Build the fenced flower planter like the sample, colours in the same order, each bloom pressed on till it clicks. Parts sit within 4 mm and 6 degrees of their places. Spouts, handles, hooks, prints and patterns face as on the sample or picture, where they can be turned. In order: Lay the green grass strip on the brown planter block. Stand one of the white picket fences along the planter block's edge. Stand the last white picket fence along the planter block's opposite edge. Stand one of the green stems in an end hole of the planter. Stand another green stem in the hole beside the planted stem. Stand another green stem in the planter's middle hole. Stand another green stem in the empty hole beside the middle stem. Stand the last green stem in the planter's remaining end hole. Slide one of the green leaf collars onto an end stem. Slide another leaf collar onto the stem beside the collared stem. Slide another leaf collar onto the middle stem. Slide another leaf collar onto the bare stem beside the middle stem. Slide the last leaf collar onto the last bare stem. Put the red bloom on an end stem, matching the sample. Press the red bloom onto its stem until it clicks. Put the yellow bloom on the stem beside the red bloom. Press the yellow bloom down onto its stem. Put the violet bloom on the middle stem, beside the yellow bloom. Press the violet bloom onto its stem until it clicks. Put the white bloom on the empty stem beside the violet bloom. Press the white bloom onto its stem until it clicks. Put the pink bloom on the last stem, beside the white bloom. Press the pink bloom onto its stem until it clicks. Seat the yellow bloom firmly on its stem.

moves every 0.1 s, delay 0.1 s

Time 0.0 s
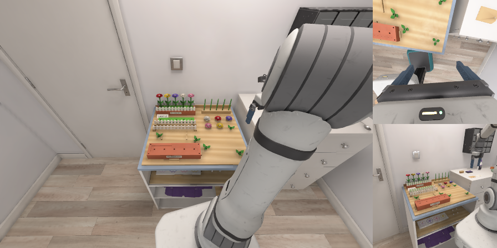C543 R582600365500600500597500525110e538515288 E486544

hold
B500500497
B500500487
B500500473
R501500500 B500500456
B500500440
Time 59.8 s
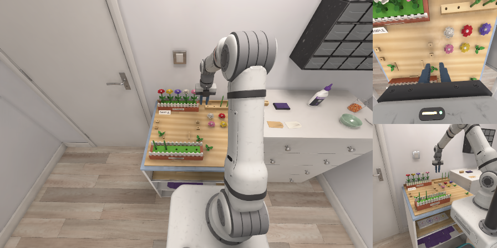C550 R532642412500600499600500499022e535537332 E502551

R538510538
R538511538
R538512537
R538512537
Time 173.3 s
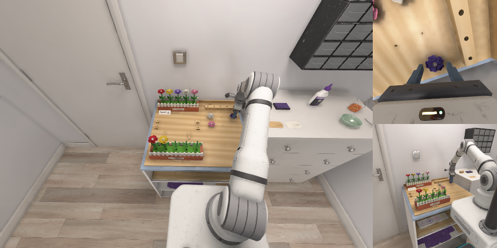C550 R588686425500600500532500595060e566573353 E502551

R500507500
R500503500
R500500500501500500497
hold
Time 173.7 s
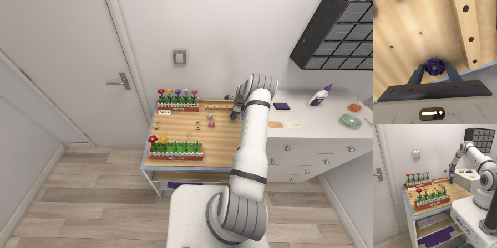C550 R587689425500600500532500595054e566574354 E502551

R500499499500500500497
hold
R500500500500500500497
hold
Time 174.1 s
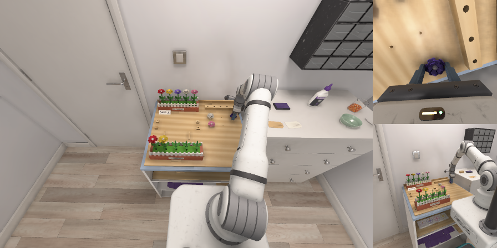C550 R588689425500600500532500595050e566574354 E502551

hold
R500500500500500500497
hold
R500499500
R500492500500500500497
R499483499
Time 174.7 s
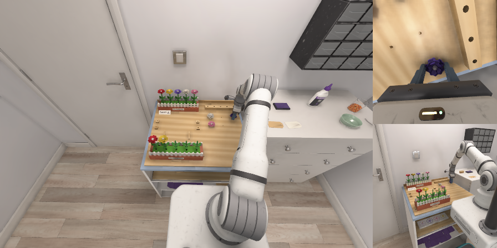C550 R588688425500600500532500595047e566573354 E502551

R493471495500498500500
R485464491500495500497
R475462486500494500500
R467465480500493500500
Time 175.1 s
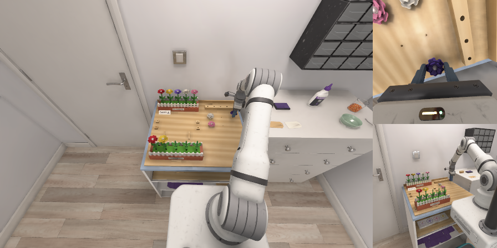C550 R583676422500600501528499596045e562561348 E502551

R462470477500493500497
R460474475499493500500
R458478474499493500500
R457480474500493500500
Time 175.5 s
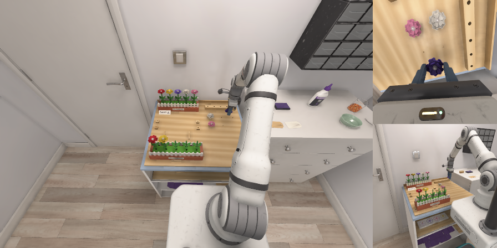C550 R565663411501600501516499599043e552546340 E502551

R456481473500493500497
R456483473499493500500
R456485473499492501500
R455487473500492501500
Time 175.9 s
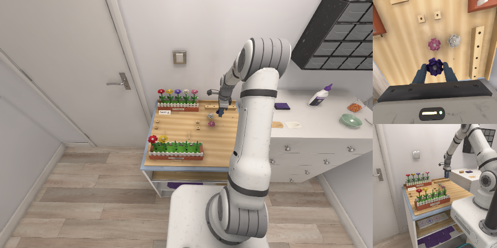C550 R549657401501600501507499600042e542535330 E502551

R455487473500493500500
R455488472499493500497
R455489472499493500500
R455490473500493501500
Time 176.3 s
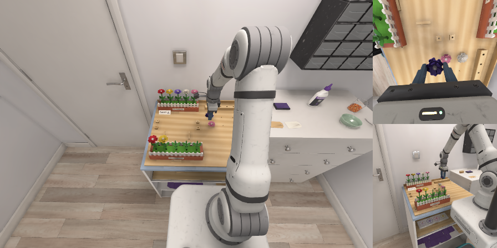C550 R527651387501600501495500600041e533528321 E502551

R454491473500493501500
R454492472500493500500
R454493472499493500500
R454494472499493500500
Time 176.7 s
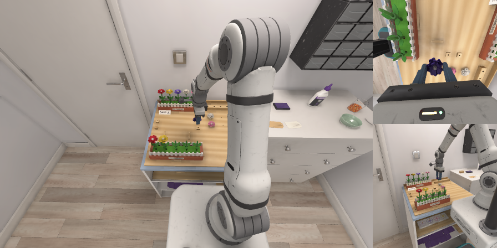C550 R510648377501600501486499599040e525524312 E502551

R455495472500493501500
R455497472500493501500
R457499473500493500500
R461502477499494500500
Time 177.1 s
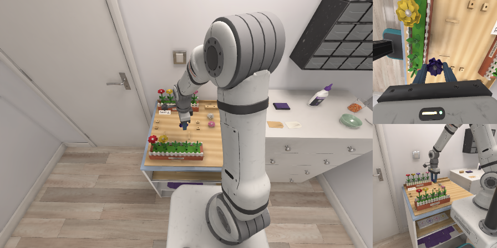C550 R489646364501600501475499597040e518522305 E502551

R472505484499496501500
R483506490500497501500
R493504495
hold
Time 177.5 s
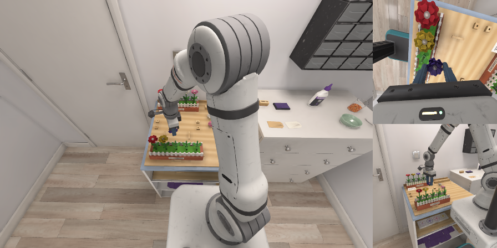C550 R481648359500600501470499595040e514522304 E502551

R500500500
hold
hold
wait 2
R504501492
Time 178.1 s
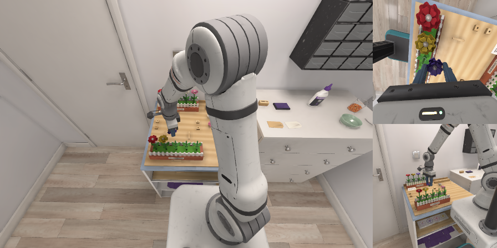C550 R481648359500600501470499595040e514522304 E502551

R507503484
R509503479500500501500
R509504479
R506507486499500501500
